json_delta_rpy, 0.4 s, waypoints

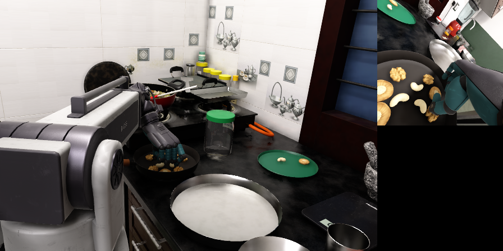R 391 315 881, 1 -8 -100, 39 -92 8, 21, tips 17 20 106, 16 76 105, 7 37 87, -9 31 78, -18 32 70. Base. Camera 18 -405 1319, 48 80 -35, 86 -50 5

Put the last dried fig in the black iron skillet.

{"arm": {"position": {"x": 113.2, "y": -21.1, "z": 13.0}, "rotation": {"roll": 4.4, "pitch": 6.1, "yaw": 23.4}, "thumb": {"thumb_x": 0.0, "thumb_y": -0.3, "thumb_z": 0.5}, "index": {"index_x": 0.0, "index_y": 0.0, "index_z": -0.1}, "middle": {"middle_x": 0.0, "middle_y": 0.1, "middle_z": 0.2}, "ring": {"ring_x": 0.0, "ring_y": -0.1, "ring_z": -0.3}, "little": {"little_x": 0.4, "little_y": -0.2, "little_z": -0.3}}, "base": {"forward": 0.0, "left": -0.1, "turn_left": 0.0}}
